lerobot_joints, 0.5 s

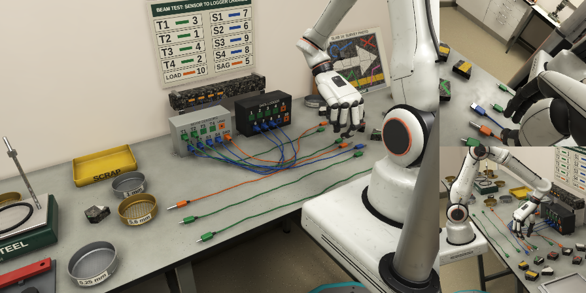R joints 15 18 113 -42 102 138, 392 -155 80, 0 -3 -100, -100 1 0, 20, tips 21 46 176, 34 87 178, 9 87 178, -14 57 94, -30 56 84. Torso joints 468. Base. Camera -234 552 539, 80 -34 -49, -44 -90 -9
{"j1.pos": 15.3, "j2.pos": 18.3, "j3.pos": 113.1, "j4.pos": -41.9, "j5.pos": 101.7, "j6.pos": 138.4, "grip.pos": 14, "thumb_x.pos": 21.3, "thumb_y.pos": 46.1, "thumb_z.pos": 176.5, "index_x.pos": 33.5, "index_y.pos": 86.7, "index_z.pos": 178.0, "middle_x.pos": 8.9, "middle_y.pos": 87.4, "middle_z.pos": 178.4, "ring_x.pos": -14.2, "ring_y.pos": 57.0, "ring_z.pos": 93.6, "little_x.pos": -30.0, "little_y.pos": 55.7, "little_z.pos": 84.4, "t1.pos": 468.4, "forward.pos": 0.0, "left.pos": 0.0, "turn_left.pos": 0.0}

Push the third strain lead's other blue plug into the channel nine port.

{"j1.pos": 18.1, "j2.pos": 18.9, "j3.pos": 114.4, "j4.pos": -39.3, "j5.pos": 100.3, "j6.pos": 141.6, "grip.pos": 14, "thumb_x.pos": 21.1, "thumb_y.pos": 45.6, "thumb_z.pos": 176.6, "index_x.pos": 33.5, "index_y.pos": 86.6, "index_z.pos": 178.0, "middle_x.pos": 8.9, "middle_y.pos": 87.3, "middle_z.pos": 178.7, "ring_x.pos": -14.3, "ring_y.pos": 57.4, "ring_z.pos": 93.3, "little_x.pos": -30.4, "little_y.pos": 55.7, "little_z.pos": 84.6, "t1.pos": 468.4, "forward.pos": 0.1, "left.pos": 0.0, "turn_left.pos": 0.0}
